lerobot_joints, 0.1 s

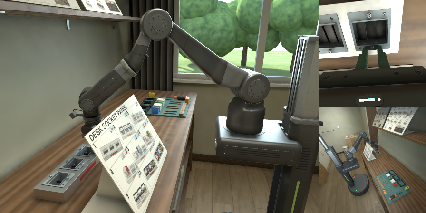R joints -21 65 64 0 51 -159, 660 160 57, 0 0 -100, 0 -100 0, 20. Torso joints 520. Base. Camera 213 969 541, 20 -93 -32, -98 -21 0
{"j1.pos": -21.0, "j2.pos": 64.9, "j3.pos": 64.0, "j4.pos": -0.1, "j5.pos": 51.2, "j6.pos": -159.0, "grip.pos": 18, "t1.pos": 519.7, "forward.pos": 0.0, "left.pos": 0.0, "turn_left.pos": 0.0}

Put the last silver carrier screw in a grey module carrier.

{"j1.pos": -21.0, "j2.pos": 64.9, "j3.pos": 64.1, "j4.pos": 0.0, "j5.pos": 51.1, "j6.pos": -159.1, "grip.pos": 18, "t1.pos": 519.7, "forward.pos": 0.1, "left.pos": 0.0, "turn_left.pos": 0.0}
